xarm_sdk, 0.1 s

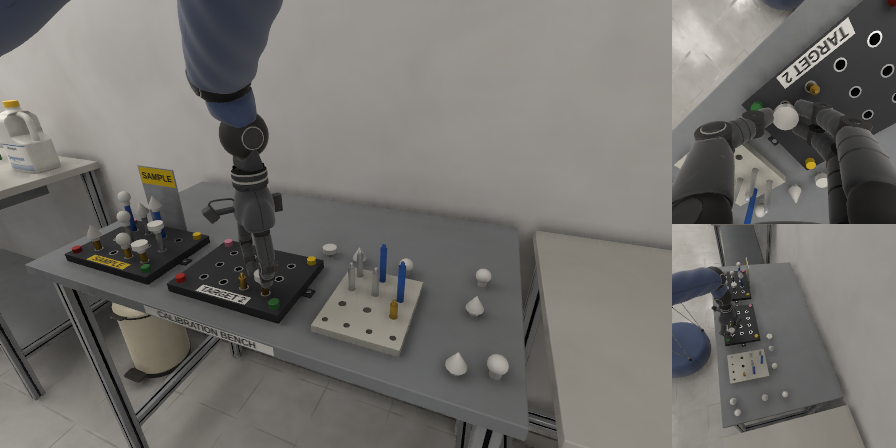R 560 -424 73, 0 0 -100, 65 76 0, 23, tips 0 -24 177, 15 22 178, -15 22 178. Base. Camera 101 -799 462, 81 38 -45, 42 -91 -2
arm.set_servo_cartesian([560.4, -424.1, 72.7, 179.7, 0.0, 139.6])
arm.set_gripper_position(131)
arm.move_thumb(0.0, -23.8, 176.6)
arm.move_index(15.2, 22.5, 177.8)
arm.move_middle(-15.2, 21.8, 178.3)
base.move(0.0, 0.0, 0.0)

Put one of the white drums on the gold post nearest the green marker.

arm.set_servo_cartesian([560.0, -423.7, 71.3, 179.7, 0.0, 139.6])
arm.set_gripper_position(48)
arm.move_thumb(0.0, -15.5, 174.2)
arm.move_index(15.2, 17.2, 176.6)
arm.move_middle(-15.2, 15.2, 176.7)
base.move(0.0, 0.1, 0.0)
